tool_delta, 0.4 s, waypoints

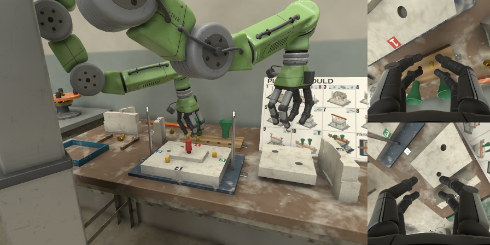R 286 187 604, 0 100 0, 89 0 46, 43, tips 18 -30 147, 18 30 146, -18 29 147, -18 -29 147. L 22 298 862, 16 98 13, -63 0 78, 25, tips 18 20 146, 18 -20 146, -18 -20 146, -18 20 146. Base. Camera 371, -1 29 96, 100 4 0

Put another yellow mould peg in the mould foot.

R500500500500500500499t500500500i500500500m500500500r500500500 L467514518487500439501i500500500m500500500r500500500 B500500500
